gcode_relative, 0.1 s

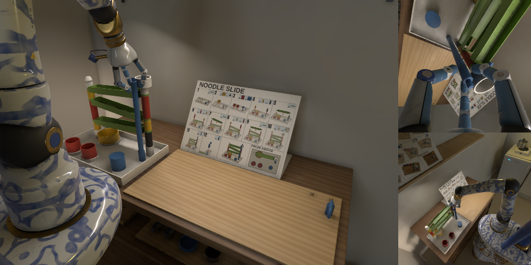R 480 136 309, 34 1 -94, 94 -2 34, 31, tips 0 -23 146, 21 12 147, -20 12 146. Base. Camera -151 -484 554, 78 45 -44, 50 -87 0

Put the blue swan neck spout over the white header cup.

G91 G1 X0.3 Y-12.9 Z11.1 A0.1 B-0.1 C-1.4 S31.4
